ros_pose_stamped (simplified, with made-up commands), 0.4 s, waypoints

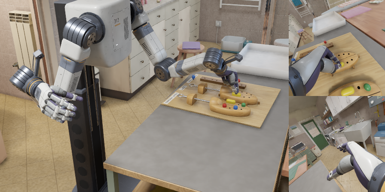R 221 -514 252, 87 31 -38, 40 -90 18, 96, tips 15 -12 123, 21 106 124, 4 106 125, -13 107 122, -28 104 102. L 606 163 62, 37 -3 -93, -9 -100 0, 0, tips 16 -39 124, 17 -51 126, 6 -44 70, -10 -41 62, -21 -40 56. Base. Camera 789 -1280 725, -36 82 -44, 92 39 -3
right_pose: {position: {x: 0.2207, y: -0.5138, z: 0.2522}, orientation: {x: -0.800, y: -0.220, z: -0.557, w: 0.041}}
right_gripper: {position: 0.0960}
right_thumb: {thumb_x: 0.0149, thumb_y: -0.0120, thumb_z: 0.1231}
right_index: {index_x: 0.0211, index_y: 0.1056, index_z: 0.1242}
right_middle: {middle_x: 0.0039, middle_y: 0.1063, middle_z: 0.1253}
right_ring: {ring_x: -0.0126, ring_y: 0.1067, ring_z: 0.1216}
right_little: {little_x: -0.0281, little_y: 0.1044, little_z: 0.1022}
left_pose: {position: {x: 0.6064, y: 0.1632, z: 0.0618}, orientation: {x: 0.981, y: -0.047, z: 0.189, w: 0.007}}
left_gripper: {position: 0.0000}
left_thumb: {thumb_x: 0.0162, thumb_y: -0.0394, thumb_z: 0.1244}
left_index: {index_x: 0.0169, index_y: -0.0512, index_z: 0.1255}
left_middle: {middle_x: 0.0065, middle_y: -0.0435, middle_z: 0.0697}
left_ring: {ring_x: -0.0096, ring_y: -0.0406, ring_z: 0.0618}
left_little: {little_x: -0.0212, little_y: -0.0400, little_z: 0.0558}
base: {forward: 0.0000, left: 0.0000, turn_left: 0.000}

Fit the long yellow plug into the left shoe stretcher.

right_pose: {position: {x: 0.2189, y: -0.5146, z: 0.2502}, orientation: {x: -0.801, y: -0.220, z: -0.555, w: 0.041}}
left_pose: {position: {x: 0.6056, y: 0.1650, z: 0.0338}, orientation: {x: 0.984, y: -0.047, z: 0.172, w: 0.007}}
left_thumb: {thumb_x: 0.0167, thumb_y: -0.0573, thumb_z: 0.1179}
left_index: {index_x: 0.0203, index_y: -0.0323, index_z: 0.1177}
left_middle: {middle_x: 0.0063, middle_y: -0.0434, middle_z: 0.0692}
left_ring: {ring_x: -0.0105, ring_y: -0.0416, ring_z: 0.0609}
left_little: {little_x: -0.0204, little_y: -0.0400, little_z: 0.0550}
